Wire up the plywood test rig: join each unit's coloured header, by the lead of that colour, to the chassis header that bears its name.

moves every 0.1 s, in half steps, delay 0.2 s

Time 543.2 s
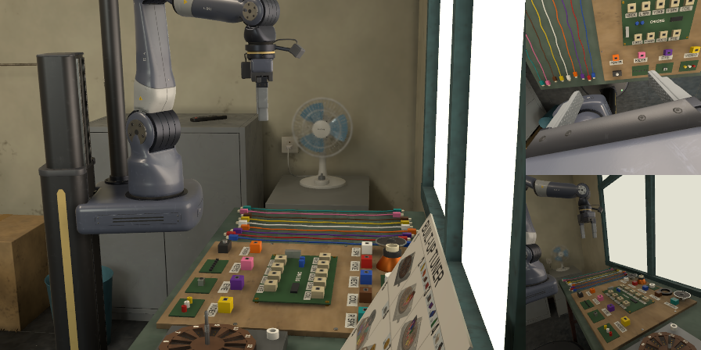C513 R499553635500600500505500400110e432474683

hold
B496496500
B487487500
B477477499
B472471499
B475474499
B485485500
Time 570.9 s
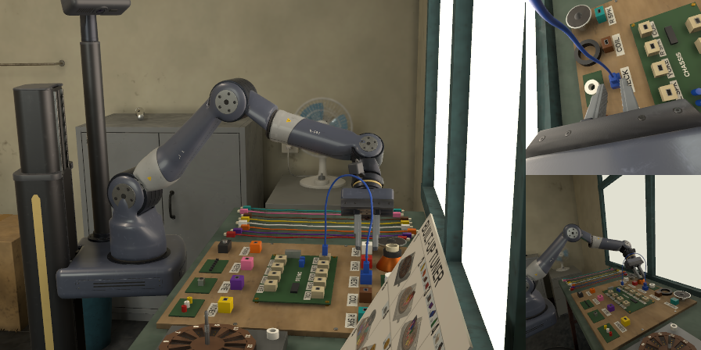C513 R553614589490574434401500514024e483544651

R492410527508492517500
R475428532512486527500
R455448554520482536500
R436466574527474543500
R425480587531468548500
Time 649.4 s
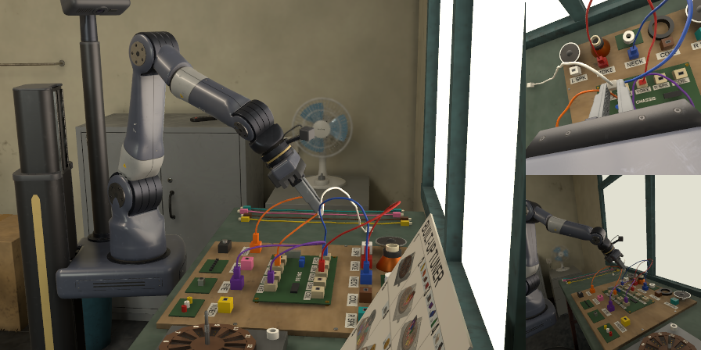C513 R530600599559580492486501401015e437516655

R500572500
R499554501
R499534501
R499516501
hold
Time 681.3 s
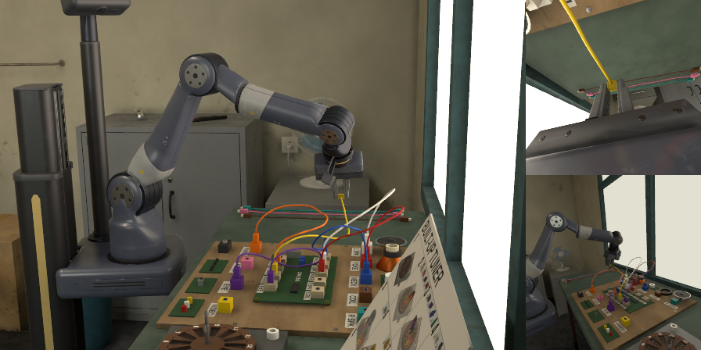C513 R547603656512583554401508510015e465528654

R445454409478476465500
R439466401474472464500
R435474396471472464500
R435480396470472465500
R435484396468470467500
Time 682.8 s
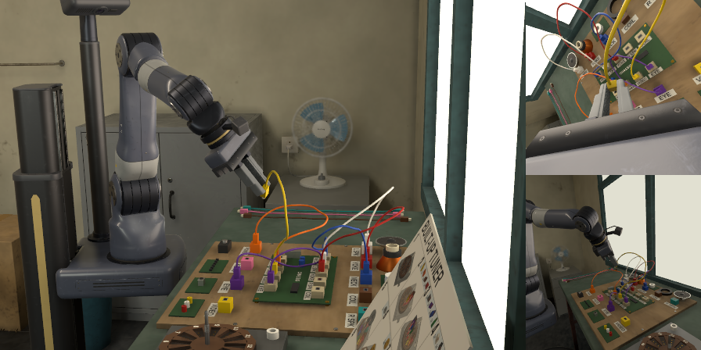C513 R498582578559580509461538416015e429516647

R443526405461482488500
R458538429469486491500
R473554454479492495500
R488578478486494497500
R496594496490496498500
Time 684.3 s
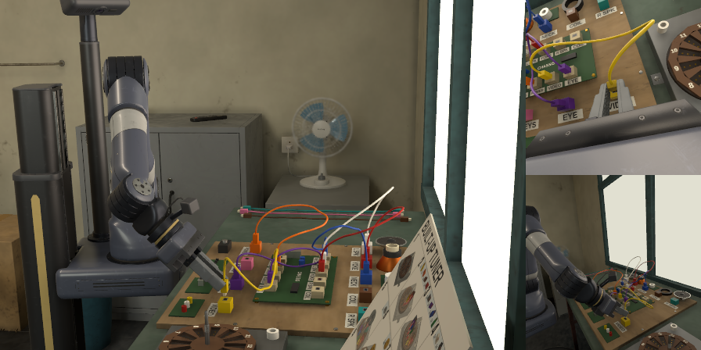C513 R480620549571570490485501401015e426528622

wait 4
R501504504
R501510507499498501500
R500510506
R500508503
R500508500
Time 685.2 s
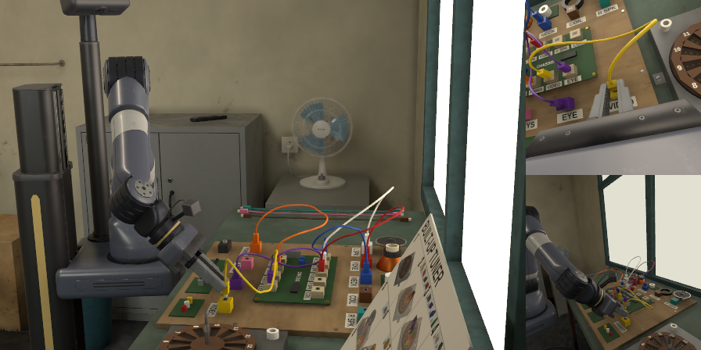C513 R481621549571570490486500401015e427528621

R500510500
R501516501
R501524501
R501532501
R501536501
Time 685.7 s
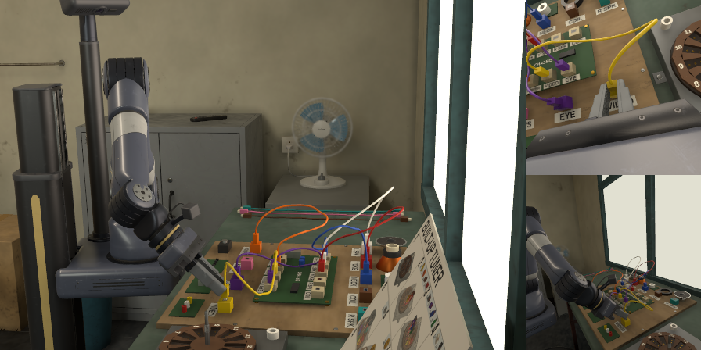C513 R480623549571569490486500401015e427529620

R503534503
R501528501
R501518501
R503510503
R503502503
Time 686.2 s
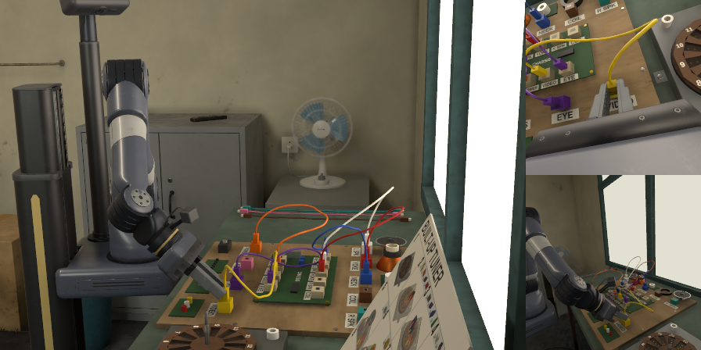C513 R480624549572568489486499401015e427530619

R501496501
R501496501501500501500
hold
hold
R500496503500500500510
R500496503500500500509
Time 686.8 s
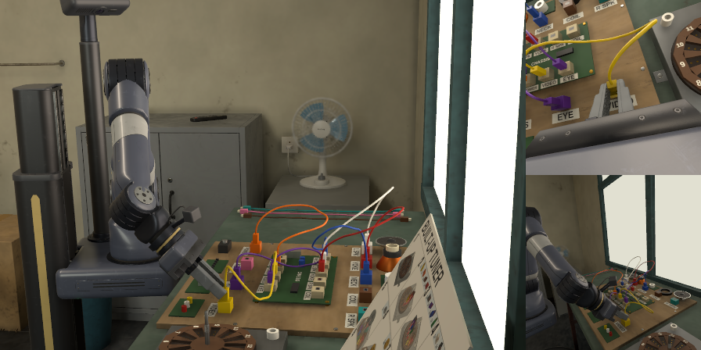C513 R481624549570570490486500401015e427529620

R500496503
hold
R496496501
R489490502
R474470505
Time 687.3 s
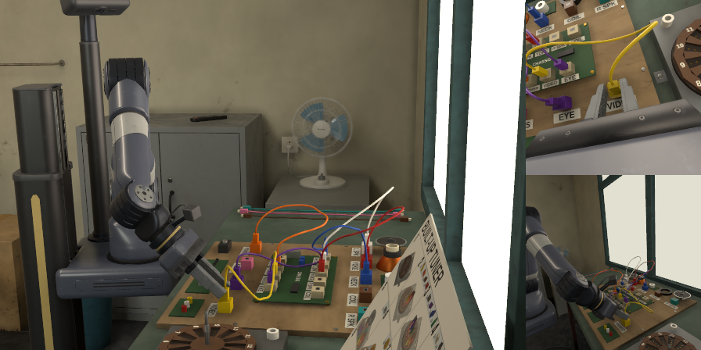C513 R481623550570570490486500401024e427529620

R453440508
R443414510
R447398508
R464398512500500503500
R487414521501500507500
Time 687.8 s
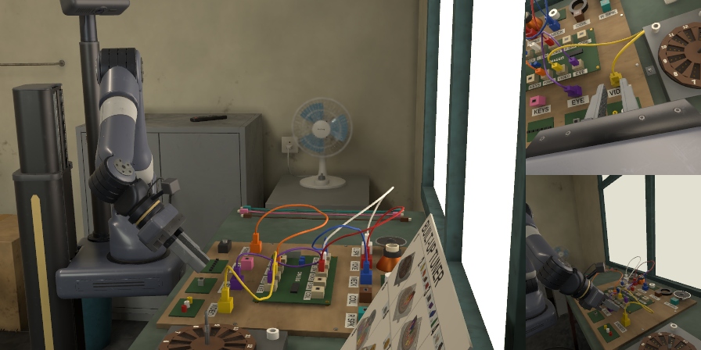C513 R470608551570570490486500401024e422524628

R504434543502500511500
R516454575504500516500
R524468604504498524500
R526478618506498533500
R526486624507500537500
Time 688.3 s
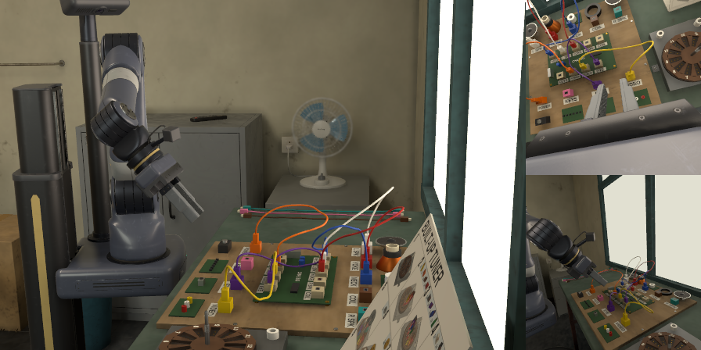C513 R469589564562578491485500401024e420516645

R526492627507500540500
R525496625506500541500
R526500627506500541500
R527502625507498540500
R526502624509498541500
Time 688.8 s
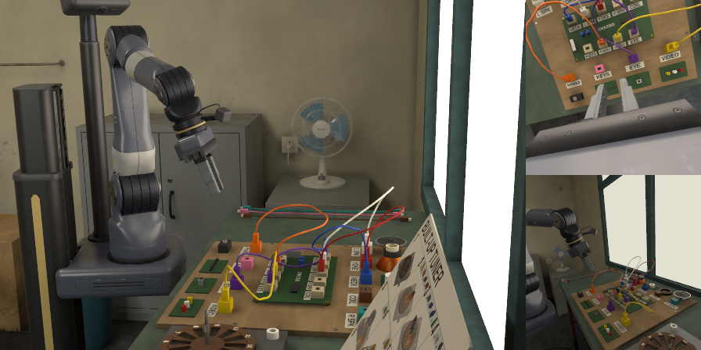C513 R476586598530595495485500401024e418512671

R527504625509500541500
R527506625509500541500
R527506625509500541500
R526508624509500538500
R526512627507500537500
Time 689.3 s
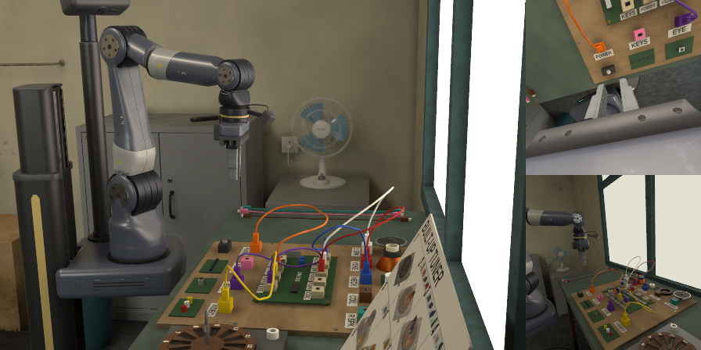C513 R483587632492600501485500401024e415512674

R526516627509500536500
R526518627509500536500
R525522625510500534500
R522528625510500534500
R520536627510502534500
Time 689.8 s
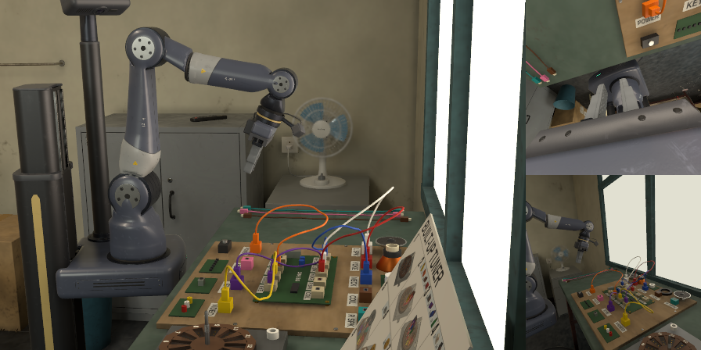C513 R490590666459591506485499401024e431513671

R519544622510502534500
R516552617509502530500
R511564611509502524500
R504578601507502519500
R499588581505502511500
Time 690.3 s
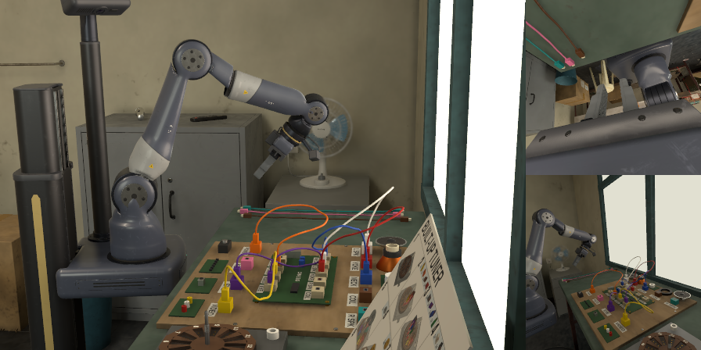C513 R495602699434575511484501401024e456521679

R494586555503502506500
R492576532503500506500
R491560517501498510500
R493542507501498510500
R496522504500498506500
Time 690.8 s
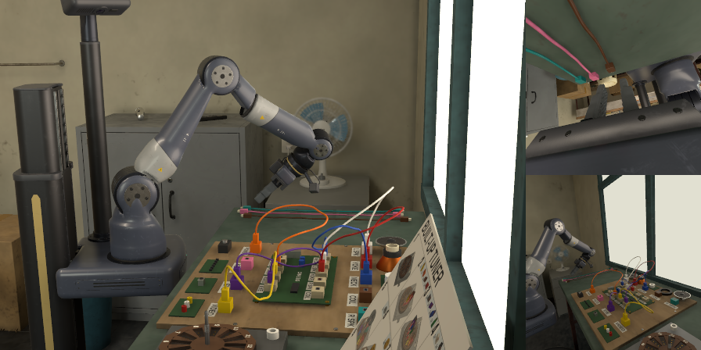C513 R494623715427567512484501401024e471532689

R497508500
R499502499
hold
hold
hold
hold
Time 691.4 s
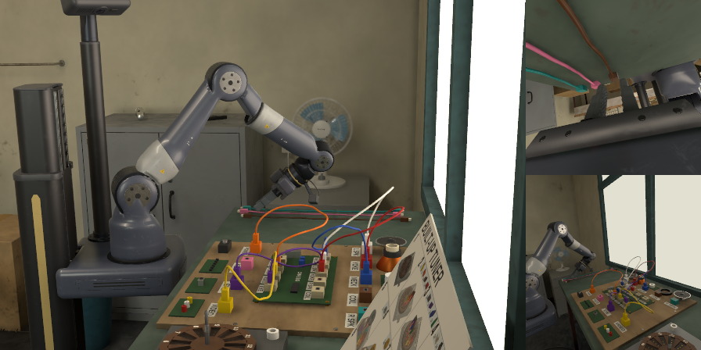C513 R494628716424564511485500401024e476536691

R497498497
hold
R497500497
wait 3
R494504500501500501500
R489508500
R480514499
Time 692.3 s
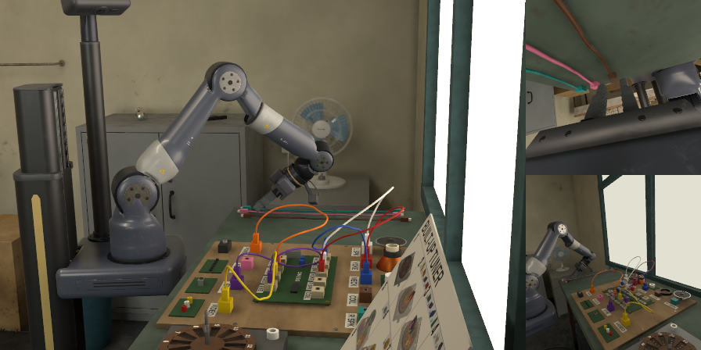C513 R493628716424564511485500401024e476536691

R474518502
R477518502
R482514501
R489508500
R494502500
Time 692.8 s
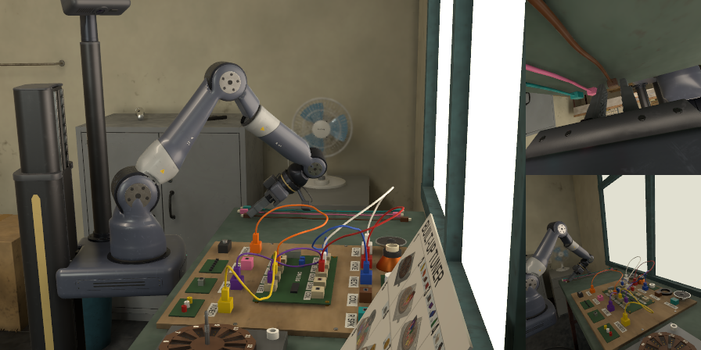C513 R488633717424564512485500401024e475536692

hold
R496500498501500499476
hold
R497500500500500500500
hold
hold
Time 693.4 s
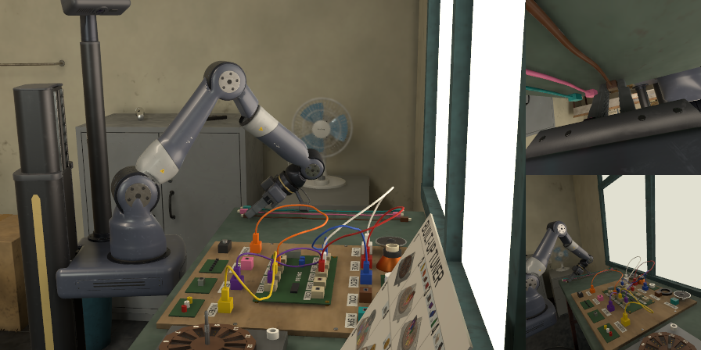C513 R487634716424564512485501401015e475536692

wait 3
R499490499
R499476499502502496500
R501444499502502490500
R503412497500504486500
R506388497502506482500
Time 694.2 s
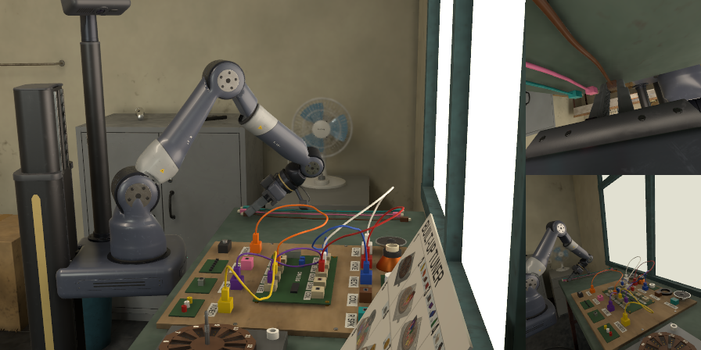C513 R487631717425565512485501401015e473534691

R509380497503506480500
R511374498504506477500
R511374495501504475500
R513378490501504472500
R516384482499504470500
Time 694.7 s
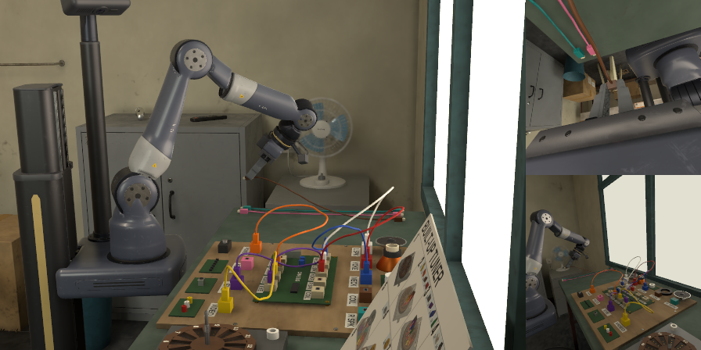C513 R489602716439577517480506402015e452520684

R521398455495502469500
R525418427494498467500
R528444402491498467500
R529466388490498469500
R529484382488496470500
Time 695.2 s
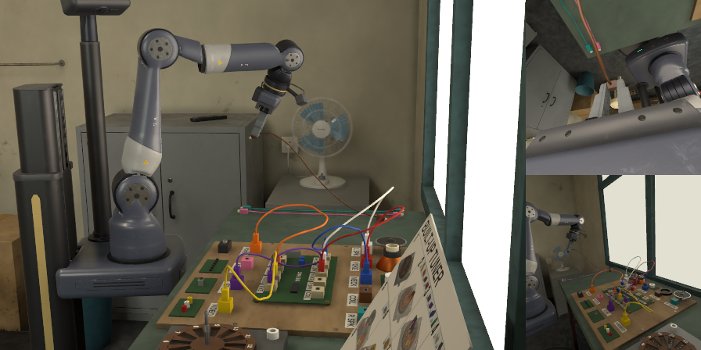C513 R495572707464592516481510402015e434514677

R528496378485496473500
R526506376487498477500
R526512376489498480500
R526518376489498483500
R526522376491500484500
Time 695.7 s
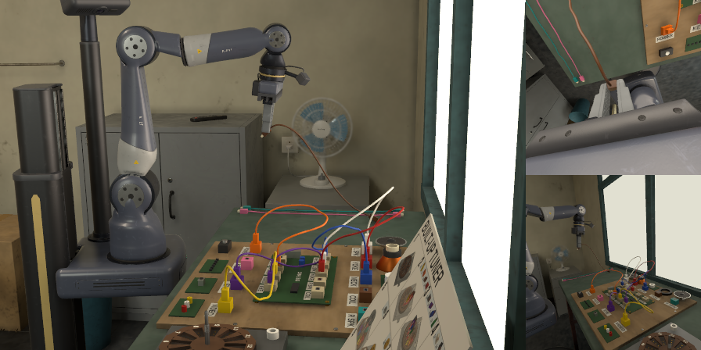C513 R502568675489599506485504401015e424512673

R526524379495500483500
R525526378496500479500
R525530378495500474500
R523532379495500472500
R523532379494500470500
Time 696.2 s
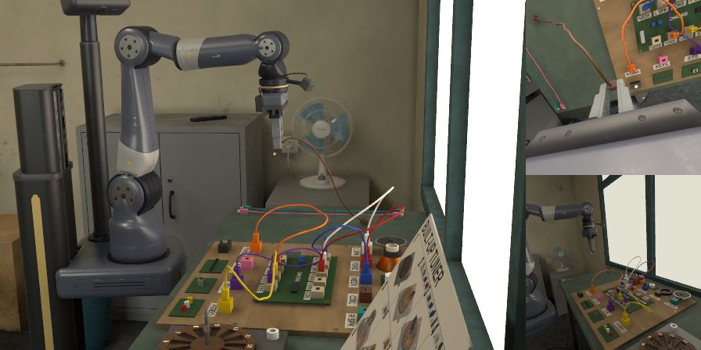C513 R509573641507600500485501401015e425512670

R525532380495500469500
R525534380494500467500
R525536380494500467500
R523536382494500467500
R525536380495502469500
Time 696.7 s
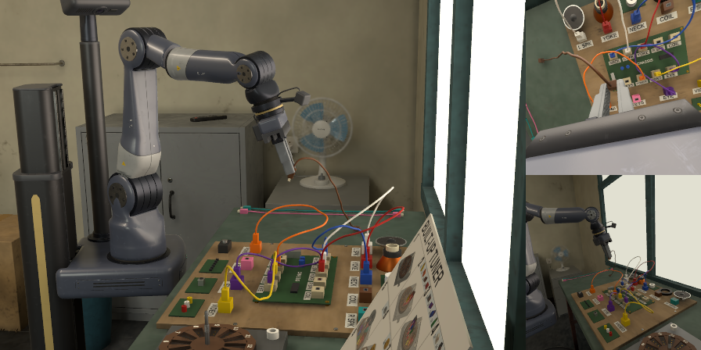C513 R515581608534594496486501401015e430513663

R523540382495502472500
R523544382496500476500
R522548389496500481500
R520554399499502487500
R513560432499502493500
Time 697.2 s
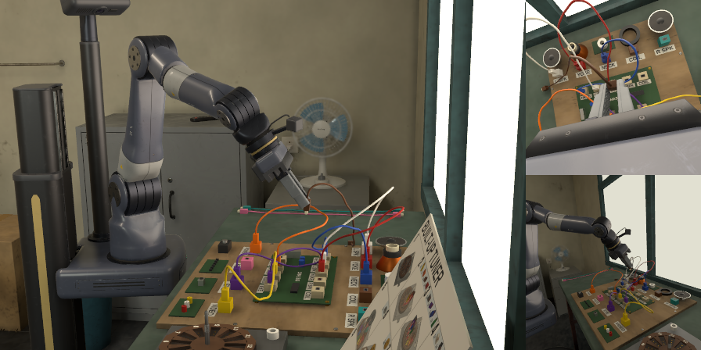C513 R521591576558581493486501401015e438519645

R507568463499500496500
R503572489
R500576497
R499566501
R499550501
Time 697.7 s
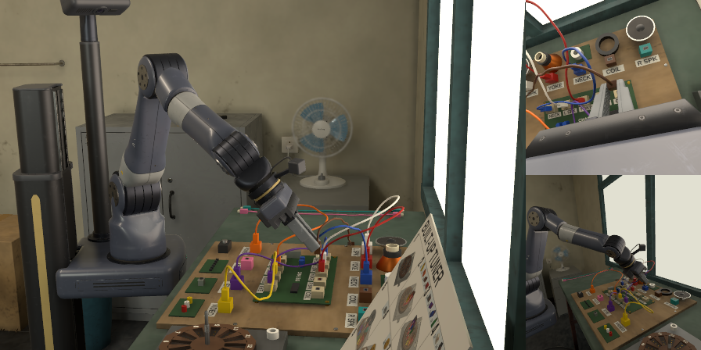C513 R525608560563577492486501401015e445528629

R500528503
R500514503
hold
hold
hold
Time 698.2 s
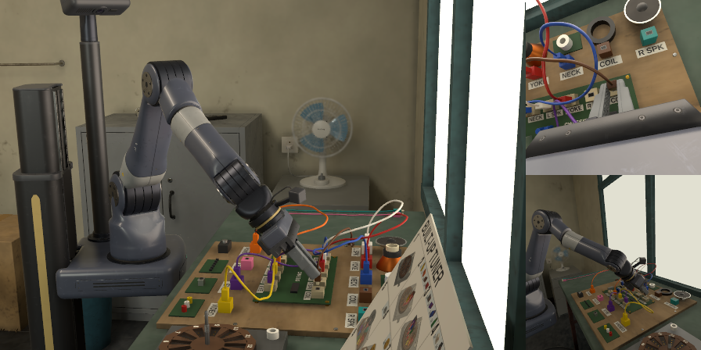C513 R525620560563577492486501401015e448531626

hold
hold
R500498503
hold
hold
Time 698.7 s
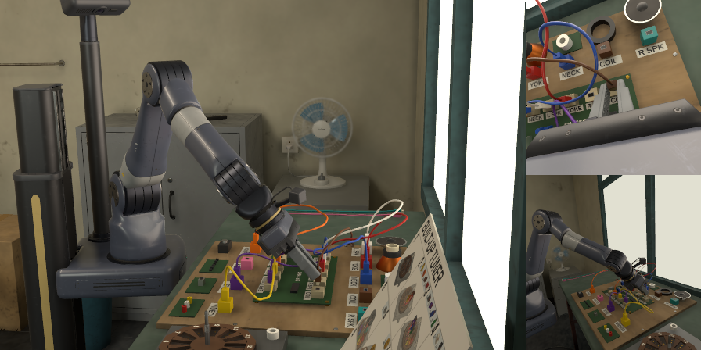C513 R525620560563577492486501401015e448531626

hold
R497504503499502499500
R497510503
R497510503
R499508501
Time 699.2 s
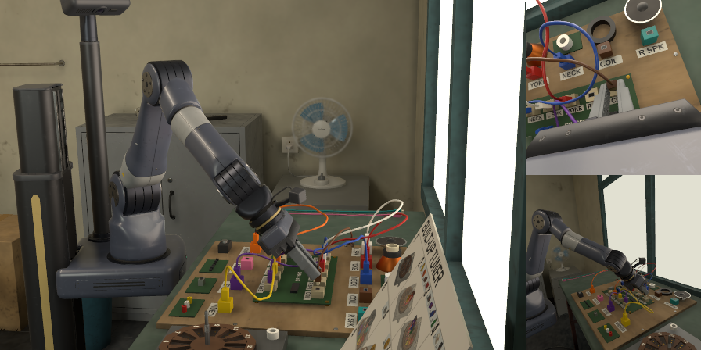C513 R525620560563577491486500401015e448531626

R499508501
R500510500
R499514501
R499522501
R499530501
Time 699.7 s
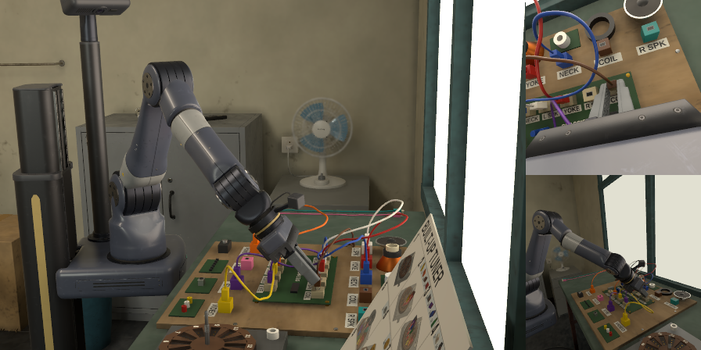C513 R525623560564576491485500401015e448532625

R499532501
R499528501
hold
R499518501
R499508501
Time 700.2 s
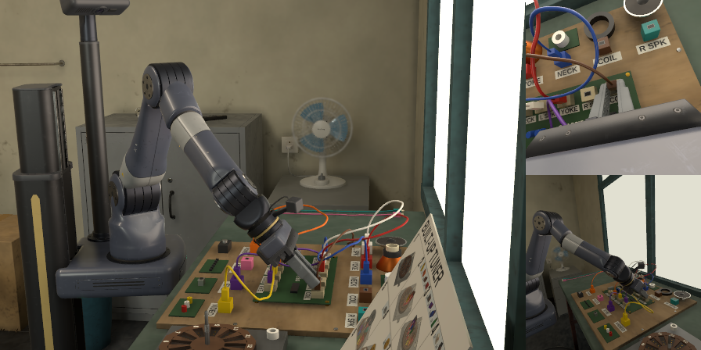C513 R525624560565575490485500401015e448532624

R499502501
R499496501
R499494501
hold
hold
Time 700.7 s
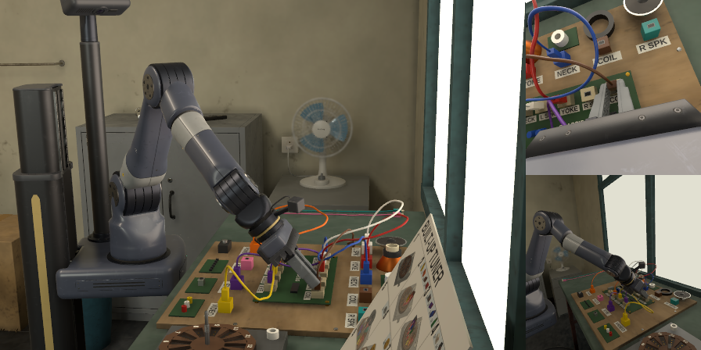C513 R525624560564576491485500401015e448532625

R499494501500500500510
R499494501500500500509
R497496503
hold
R496496501
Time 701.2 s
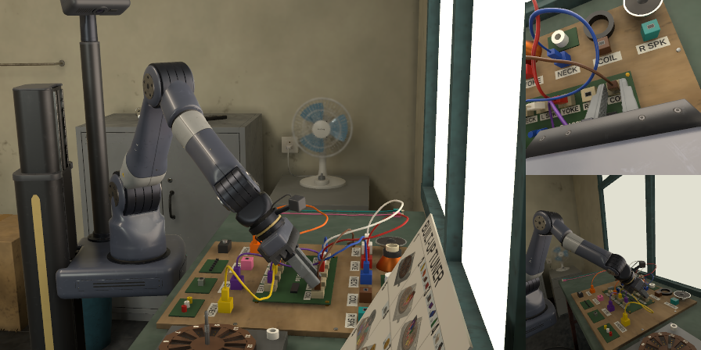C513 R525624560563577491485500401024e448532625

R490490501
R477468505
R459438509
R450414508503502500500
R452396507506502500500
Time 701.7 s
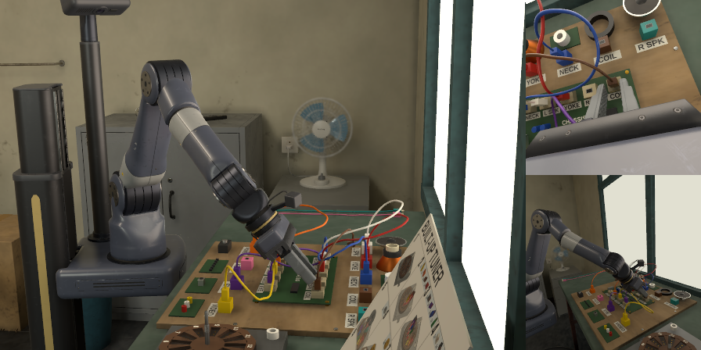C513 R522620561563577491485500401024e446530627

R467394509511506503500
R487406515521512508500
R513428534532518511500
R534450562542524515500
R544470585547530521500
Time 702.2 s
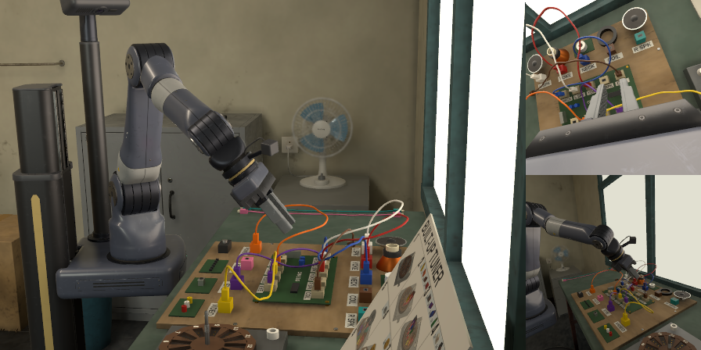C513 R512594563561579494480509403024e437522637

R552482599552534526500
R556494606553538530500
R556502606551540534500
R555506605548542537500
R555512605546542540500
